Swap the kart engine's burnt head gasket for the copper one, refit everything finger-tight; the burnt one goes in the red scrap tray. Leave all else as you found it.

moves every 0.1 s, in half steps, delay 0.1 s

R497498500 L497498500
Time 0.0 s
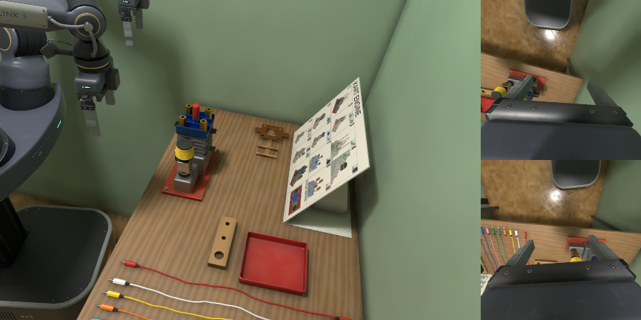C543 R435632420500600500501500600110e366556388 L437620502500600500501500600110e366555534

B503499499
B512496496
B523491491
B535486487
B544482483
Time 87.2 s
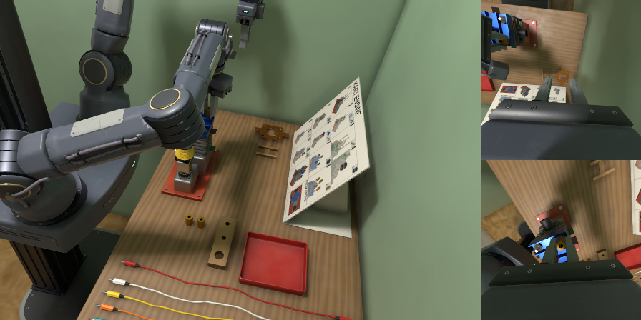C543 R493655464500600500587500451018e480604387 L516620506500600500519500598036e437556504

hold
hold
R497500500500524500500
R497500500500570500500
R497498497500604500500e493484502
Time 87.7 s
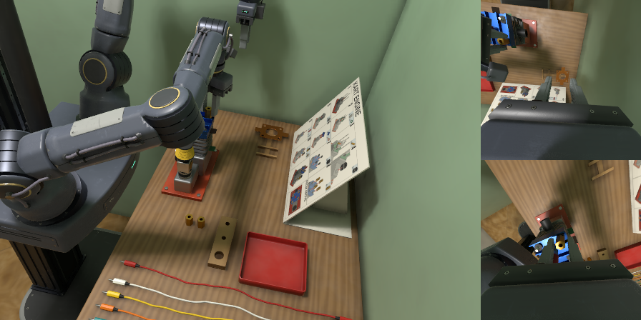C543 R494654464500600500584500445027e479603387 L516620506500600500519500598036e437556504

R497498497500614500500
R497500497500616500500
R497500500500618500500e490480502
R496498499500618500500
R499498499500620500500e490482502
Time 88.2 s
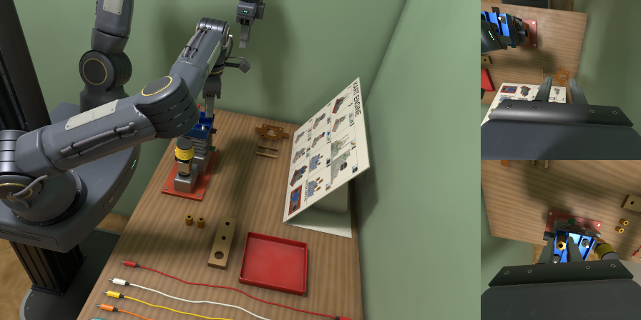C543 R494654464500600500501500400027e477597387 L516620506500600500519500598036e437556504

R499498499500618500500
R497500500500616500500
R497500497500618500500e487478505
R497500497500618500500
R497500497500618500500
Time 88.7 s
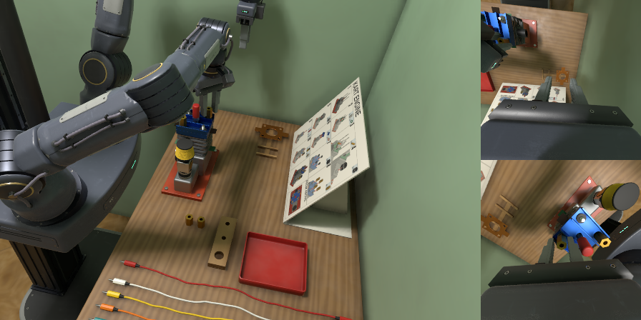C543 R494654464500600500414500449027e474592388 L516620506500600500519500598036e437556504

R497498500500618500500e485478508
R499498499500618500500
R499498499500616500500
R497498497500616500500e483480509
R497500497500618500500
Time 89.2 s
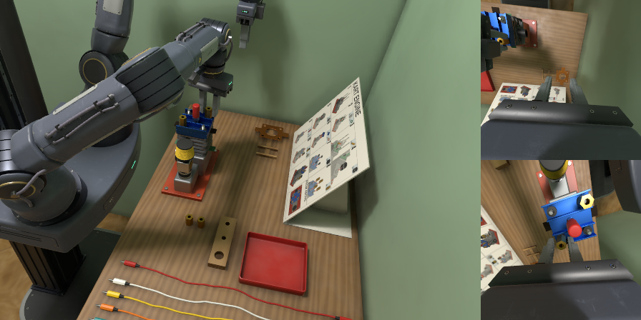C543 R494654464500600500413500550027e469585390 L516620506500600500519500598036e437556504

R497500497500618500500
R497498500500618500500e482478513
R497498500500592500500
R499500499500548500500
hold
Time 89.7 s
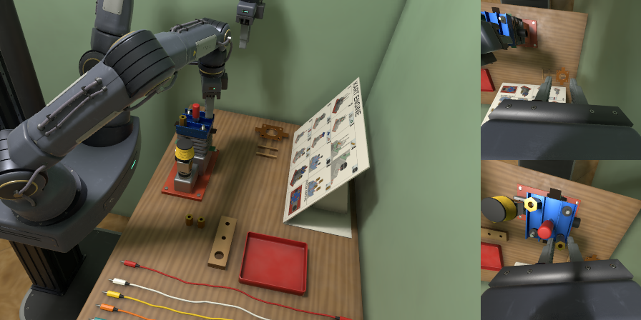C543 R494655464500600500494500600027e465580393 L516620506500600500519500598036e437556504

hold
hold
R497498497500500500474
hold
hold
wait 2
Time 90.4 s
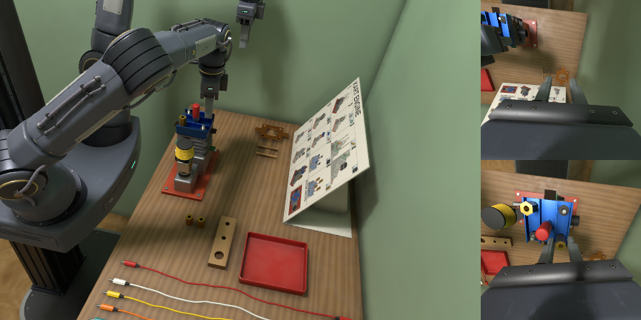C543 R494655464500600500500500600020e464580393 L516620506500600500519500598036e437556504

hold
R497498500501474499500
R497498500501432499500
R497496500500398500500e519522488
R499496499500386500500
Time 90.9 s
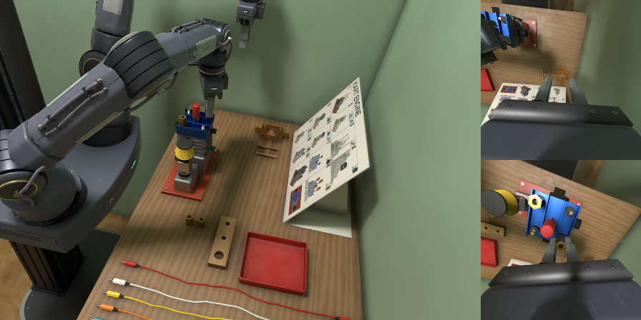C543 R494655464500600500470500595018e465581392 L516620506500600500519500598036e437556504

R499496499501384499500
R499496499501386499500e518524490
R499494499500388500500
R499494499500384500500
R499494499500386500500e520526491
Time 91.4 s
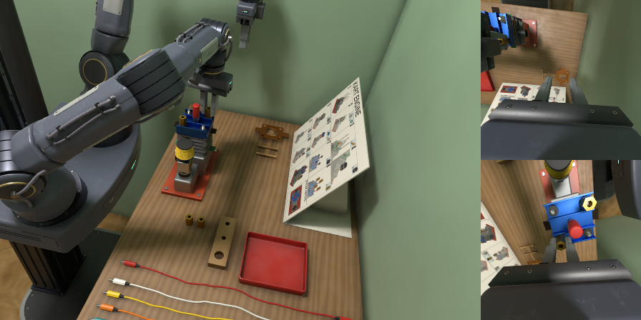C543 R493655464500600500403500524018e470587390 L516620506500600500519500598036e437556504

R499494499500384500500
R500494497500388500500
R500492497500388500500
R500492497500388500500e514526494
R500492497500384500500e515528495
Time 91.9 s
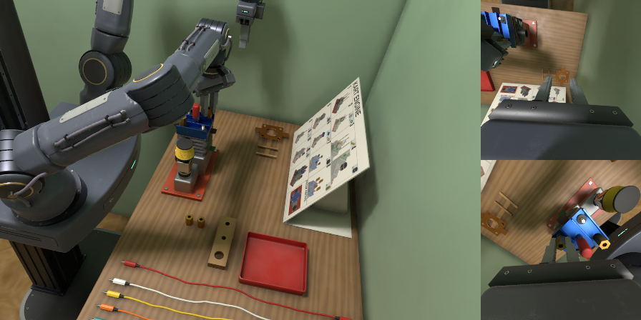C543 R493655464500600500429500430018e474592388 L516620506500600500519500598036e437556504

R500492497500384500500e513526498
R501490499500384500500e510520498
R501490499500384500500e510520501
R500490500500388500500e508518500
R499500499500412500500e508520500
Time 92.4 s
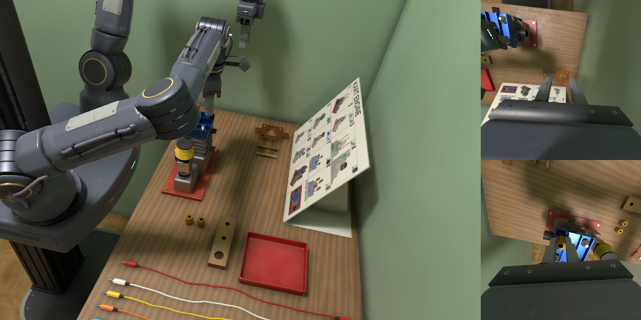C543 R493653464500600500524500403018e477599387 L516620506500600500519500598036e437556504

R499500499501454499500
hold
hold
hold
R499482499500512500500
R499462499500524500500
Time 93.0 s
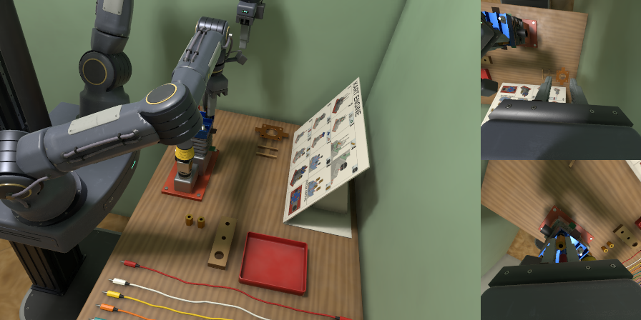C543 R493653464500600500552500415018e479601387 L516620506500600500519500598036e437556504

R500442497500536500500
R496432493500546500500
R491442478500558500500
R488456461499572499500e483466468
R483478437500590500500e483468440
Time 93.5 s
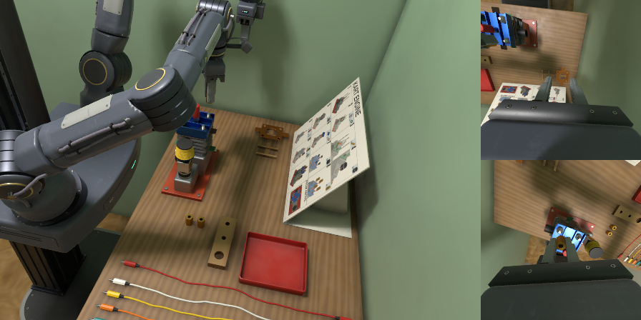C543 R493640462500600500520500402018e474593386 L516620506500600500519500598036e437556504

R475490422500604500500e475464422
R473496409500614500500
R472498407499616501500
R472500407500618503500
R472500410501616501500e437456424
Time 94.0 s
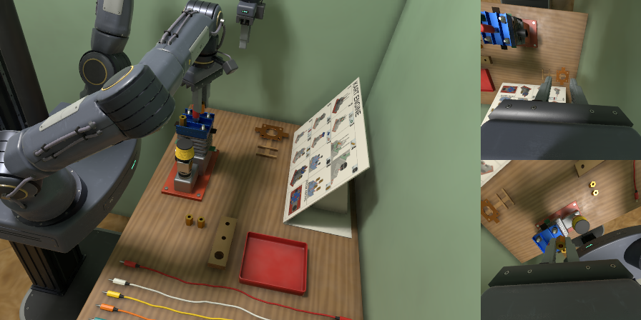C543 R488638442501600500434500425018e466582367 L516620506500600500519500598036e437556504

R473504412500616500500e433458431
R475514419500616500500e430460445
R478530427500616500500
R481544435500618500500
R484560447500616503500
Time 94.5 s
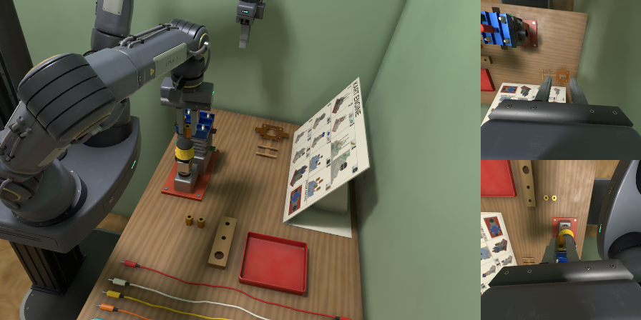C543 R482641421501600500402501518018e449571351 L516620506500600500519500598036e437556504

R484572452501616501500e471484492
R486580457500614500500e484492496
R487584458500612500500
R488598461500610500500
R489610465500598500500
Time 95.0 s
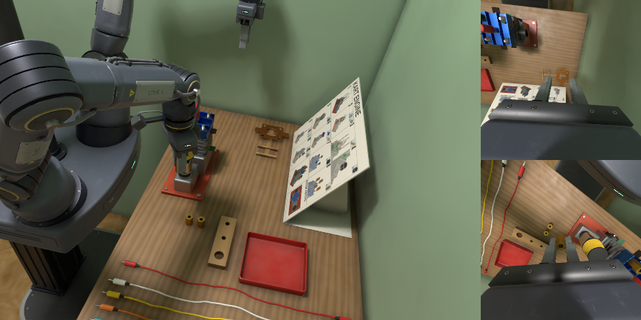C543 R479660409500600500465500594018e442567349 L516620506500600500519500598036e437556504

R491620478500570500500
R494616486500540497500e567538525
R496606493500518497500
R496584499
R497562500500500500500
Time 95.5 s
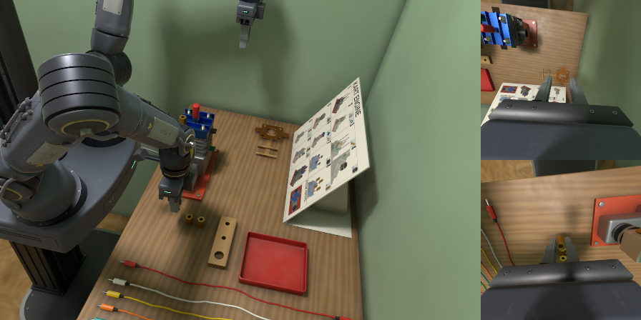C543 R477690403500600500519500598018e455574355 L516620506500600500519500598036e437556504

R499538499
R500518500
hold
hold
hold
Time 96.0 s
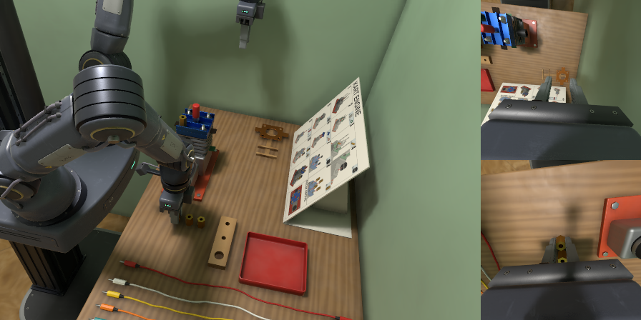C543 R477699403500600500519500598018e461578359 L516620506500600500519500598036e437556504

R499500499500500500515
R499500499500500500511
hold
hold
R497478500
R497444500
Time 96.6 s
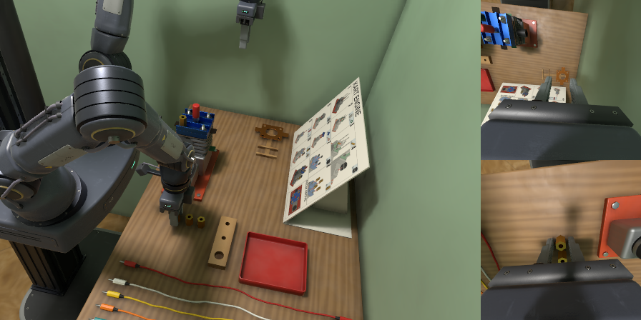C543 R477699403500600500519500598029e461579359 L516620506500600500519500598036e437556504

R499410501
R499392501500502500500e430454467
R499384510500510500500e427456475
R498380520500518500500e432460491
R497384535500528500500
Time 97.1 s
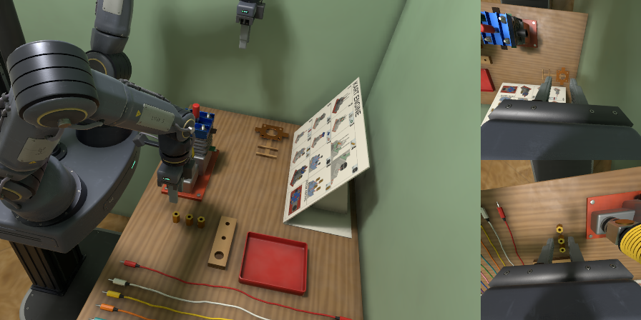C543 R477675405500600500524500597029e446568353 L516620506500600500519500598036e437556504

R499388548500538500500
R498394561501546501500
R496406571501552501500
R497426585500556500500
R496452601500556500500
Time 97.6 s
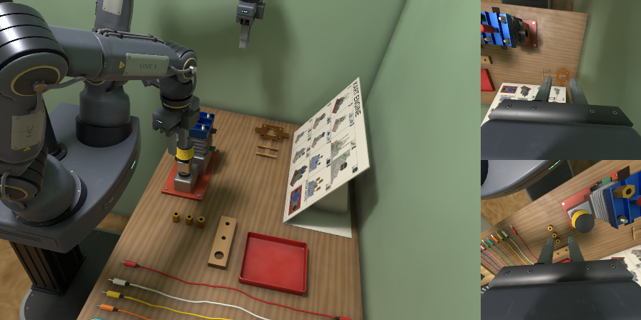C543 R477647419500600500558499581029e435561358 L516620506500600500519500598036e437556504

R496476609500556500500
R496488615500556500500e545512584
R496502601500548500500
R495514581501540499500
R496528551501528499500
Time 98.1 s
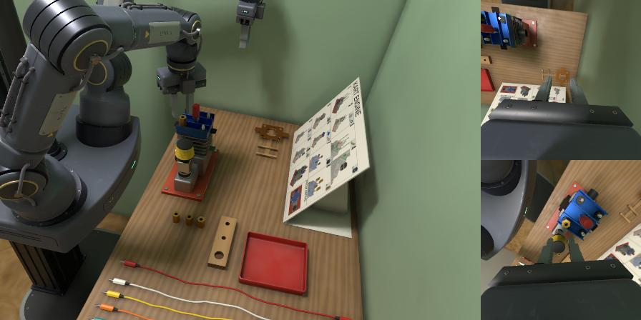C543 R477644446500600499589500546029e444562377 L516620506500600500519500598036e437556504

R497540527501520499500
R499548510503512500500
R499546501501508501500
R499532499500504500500
R499516499
